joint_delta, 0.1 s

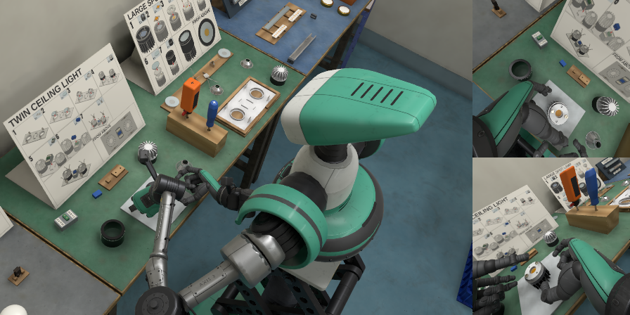R joints -1 13 -61 118 -61 -72 139, 378 56 73, 69 55 -46, 62 -78 0, 39, tips 15 9 115, 15 84 116, 6 43 74, -10 40 66, -21 39 59. L joints 47 65 -61 131 48 -70 140, 422 124 93, 17 -72 -67, -45 -66 60, 96, tips 16 11 123, 23 -105 125, 6 -104 126, -10 -41 66, -21 -39 59. Torso joints 269. Base. Camera -48 891 1384, 20 -61 -77, -84 -51 18

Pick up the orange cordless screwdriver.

R500500500500500500500499t500499500m500500500r500500501l500500500 L500500500500500500500499t500501500i500499500m500498500r500500500l500500500
